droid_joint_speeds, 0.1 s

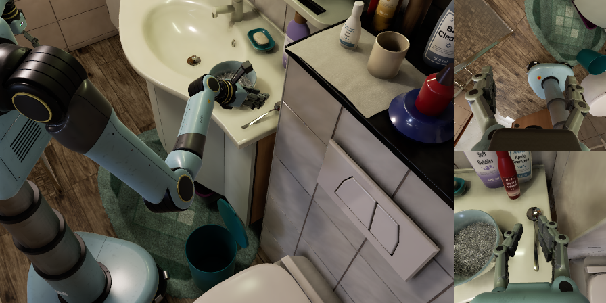R joints -1 29 97 -17 -59 -120, 497 -534 901, 59 -58 -57, -70 -71 -1, 27. L joints 27 0 88 0 -114 0, 502 241 913, 0 0 -100, 0 -100 0, 104. Torso joints 534. Camera -391 -639 1827, 58 13 -81, 23 -97 0

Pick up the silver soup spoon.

[0.12, -0.05, -0.54, -0.10, 0.44, 0.09, 0.74, 0.00, 0.00, 0.01, 0.00, 0.00, 0.00, 0.00, 0.000]
